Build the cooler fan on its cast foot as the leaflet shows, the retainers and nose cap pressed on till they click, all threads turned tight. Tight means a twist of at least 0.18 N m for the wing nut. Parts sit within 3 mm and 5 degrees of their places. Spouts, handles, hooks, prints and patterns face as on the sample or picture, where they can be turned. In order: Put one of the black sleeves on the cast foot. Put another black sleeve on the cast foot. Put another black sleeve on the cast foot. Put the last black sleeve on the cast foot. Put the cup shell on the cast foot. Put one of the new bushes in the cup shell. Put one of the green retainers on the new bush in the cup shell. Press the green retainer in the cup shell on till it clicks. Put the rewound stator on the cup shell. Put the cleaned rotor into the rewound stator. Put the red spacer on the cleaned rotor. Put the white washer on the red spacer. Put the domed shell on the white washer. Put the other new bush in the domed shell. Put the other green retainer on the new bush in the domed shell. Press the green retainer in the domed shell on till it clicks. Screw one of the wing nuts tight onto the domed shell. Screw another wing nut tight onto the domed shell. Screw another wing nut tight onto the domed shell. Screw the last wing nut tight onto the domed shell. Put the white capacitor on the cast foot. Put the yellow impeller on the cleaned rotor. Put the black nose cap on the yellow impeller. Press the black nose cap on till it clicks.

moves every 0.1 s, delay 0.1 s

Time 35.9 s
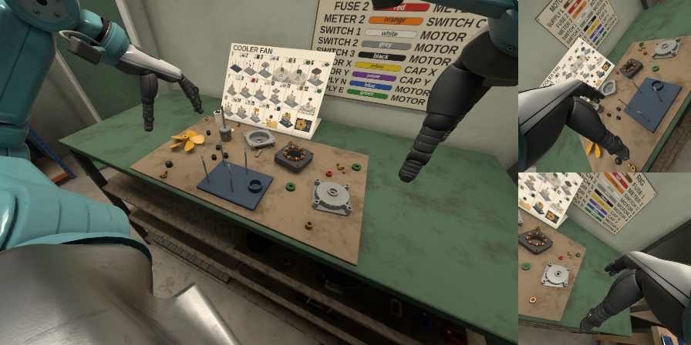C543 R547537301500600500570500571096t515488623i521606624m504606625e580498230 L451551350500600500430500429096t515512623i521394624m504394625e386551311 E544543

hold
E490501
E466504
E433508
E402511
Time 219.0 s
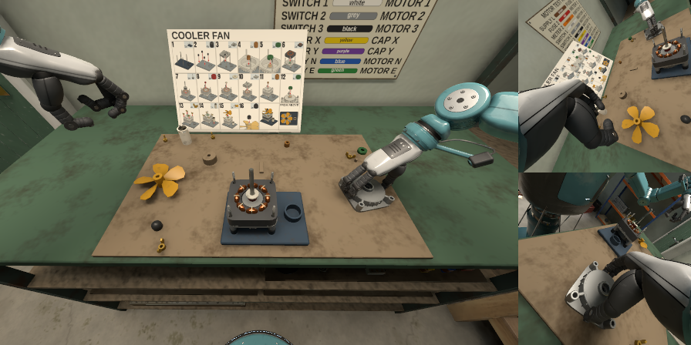C548 R562594323498600499402498480077t515500625i524591625m507592625e619533271 L426552328500600500429500430013t517473606i517433607m506457575e375553273 E500548

R499468500
R497458499
R491452498e498481498
R483452496500501500500e494479501
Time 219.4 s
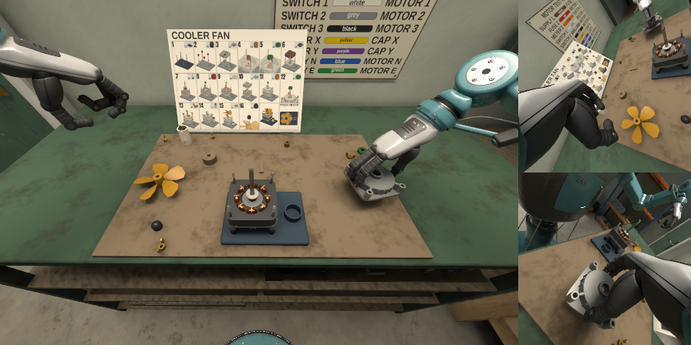C548 R560579322498600500402498480077t515500625i524591625m507592625e619528270 L426552328500600500429500430013t517473606i517433607m506457575e375553273 E500548

R472457493500503500500e493479502
R463464491500504500500
R456473489500504500500
R452479488499504500500
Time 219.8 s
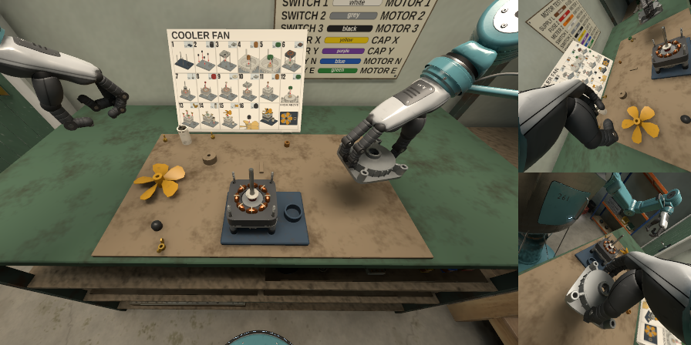C548 R546563319499600500401499485077t515500625i524591625m507592625e615520272 L426552328500600500429500430013t517473606i517433607m506457575e375553273 E500548

R450482488499504501500e482481513
R450483488500504501500e480478512
R450483488500504501500e477477512
R450484488500505500500
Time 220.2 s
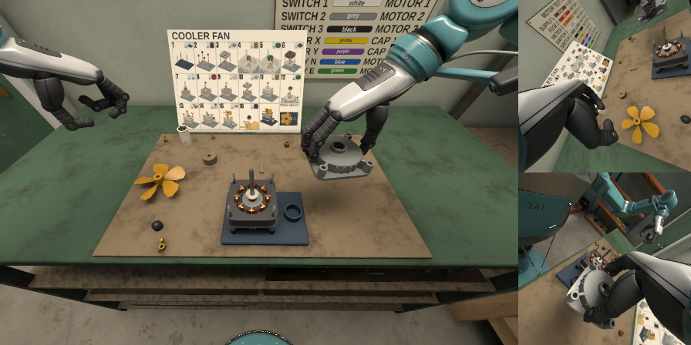C548 R525556314499600499400498491077t515500625i524591625m507592625e607512278 L426553328500600500429500430013t517473606i517433607m506457575e375553273 E500548

R450483489500505500500
R450483488501504501500e468477511
R450483488501504501500e466475508
R452488488500504501500e465478507
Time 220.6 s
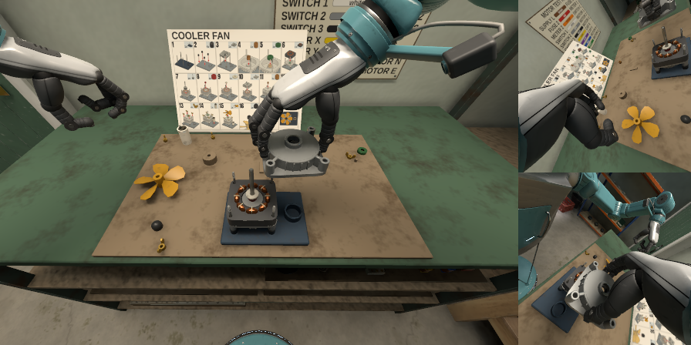C548 R504549309499600500400499497077t515500625i524591625m507592625e593502282 L426552328500600500429500430013t517473606i517433607m506457575e375553273 E500548

R463505491500503501500e472488508
R477523494500502501500e483498508
R490527498
R497520499
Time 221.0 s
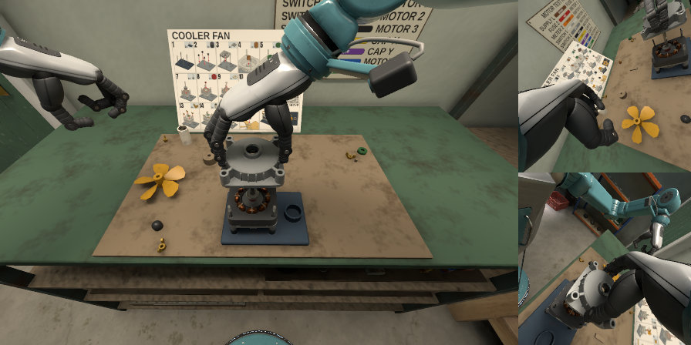C548 R493555306498600500400498501077t515500625i524591625m507592625e585499285 L426552328500600500429500430013t517473606i517433607m506457575e375553273 E500548

R500510500500500500500
R501503500
hold
hold
hold
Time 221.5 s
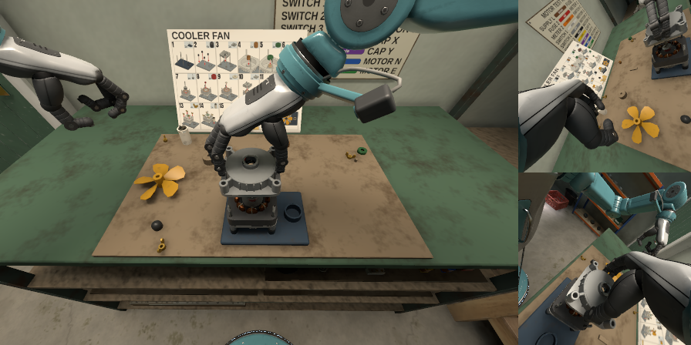C548 R493558306498600500400498501077t515500625i524591625m507592625e585500286 L426552328500600500429500430013t517473606i517433607m506457575e375553273 E500548

R500502500500501500500
R501505499501502499500
R501507499
R500508500
R500509500
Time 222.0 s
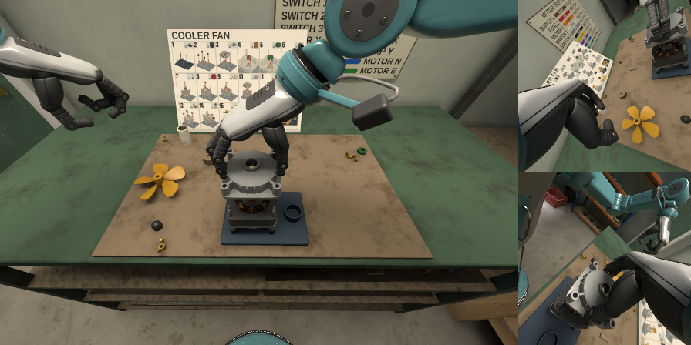C548 R493560306499600501400499502077t515500625i524591625m507592625e585500286 L426552328500600500429500430013t517473606i517433607m506457575e375553273 E500548

R500511500
R500512500
R500512500
R500510500e498500501
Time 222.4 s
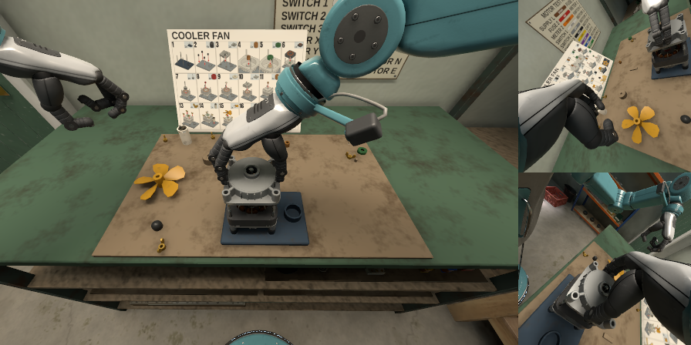C548 R493565306499600501400499502077t515500625i524591625m507592625e585501287 L426552328500600500429500430013t517473606i517433607m506457575e375553273 E500548

R500508500
R500507500
R500506500
hold
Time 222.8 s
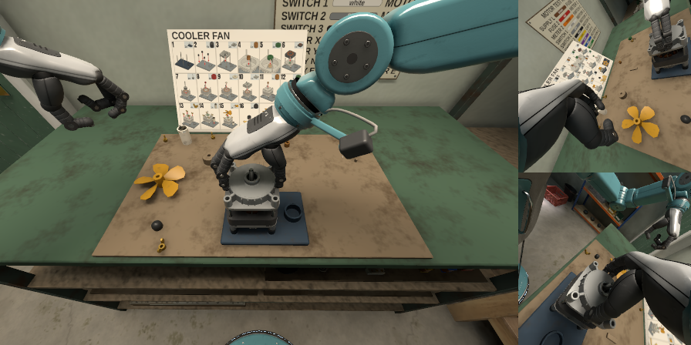C548 R493569306499600501400499502077t515500625i524591625m507592625e584502288 L426552328500600500429500430013t517473606i517433607m506457575e375553273 E500548

hold
hold
R500506500
R500513500
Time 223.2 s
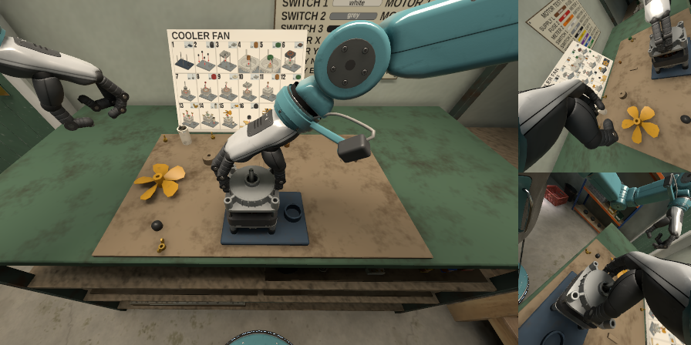C548 R493570306499600501400499502077t515500625i524591625m507592625e584502288 L426552328500600500429500430013t517473606i517433607m506457575e375553273 E500548

R500514500
R500512500
R500509500
R500507500
